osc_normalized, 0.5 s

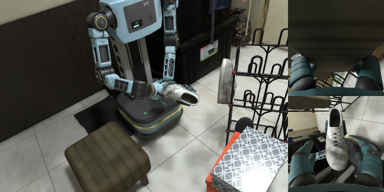R 404 -108 574, -18 76 -63, 3 -63 -78, 110, tips 19 -63 131, 19 63 131, -19 63 131, -19 -63 131. L 422 33 461, 99 -9 12, 4 -63 -78, 69, tips 19 40 131, 19 -45 132, -19 -46 131, -19 42 131. Camera 1122 -607 1260, -70 36 -62, 56 81 -17

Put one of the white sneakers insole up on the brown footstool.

[-0.023, 0.082, -0.064, 0.000, 0.000, 0.000, -0.81, 0.000, 0.027, -0.001, 0.000, -0.034, -0.002, 0.000, -0.034, -0.002, 0.000, 0.034, -0.002, 0.003, -0.002, 0.001, -0.005, 0.006, -0.001, 0.04, 0.000, 0.000, 0.000, 0.000, 0.000, 0.000, 0.000, 0.000, 0.000, 0.000, 0.000, 0.000]
